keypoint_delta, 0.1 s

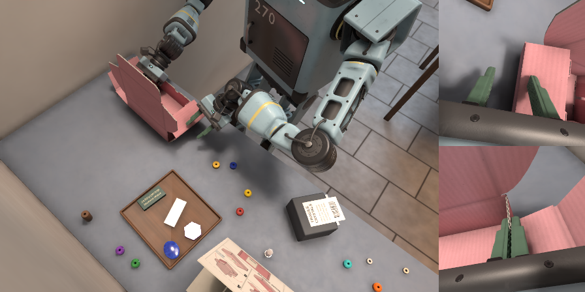R -238 922 777, -60 48 -64, -73 0 69, 2. L -10 893 600, -63 75 -19, -65 -38 65, 48. Base. Camera 976, 7 86 51, 100 -8 0

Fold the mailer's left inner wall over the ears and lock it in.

R501507499496495500502495494 L491498507487484514489500512 B500500500
